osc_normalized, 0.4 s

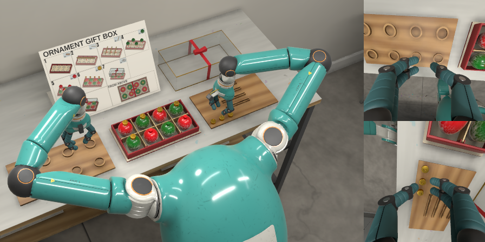R 383 -243 82, 3 1 -100, 97 25 3, 23, tips 0 -21 145, 12 19 147, -12 19 147. L 430 300 132, 1 4 -100, 0 -100 -4, 23, tips 0 21 145, 12 -19 146, -12 -19 147. Base. Camera -585 524 1543, 53 -33 -79, -47 -88 5

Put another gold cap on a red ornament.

[-0.028, -0.310, -0.163, -0.003, 0.005, -0.334, 0.64, 0.000, 0.000, 0.000, 0.000, 0.000, 0.000, 0.000, 0.000, 0.000, 0.000, 0.000, 0.000, 0.000, 0.000, 0.000, 0.64, 0.000, 0.000, 0.000, 0.000, 0.000, 0.000, 0.000, 0.000, 0.000, 0.000, 0.000, 0.000]
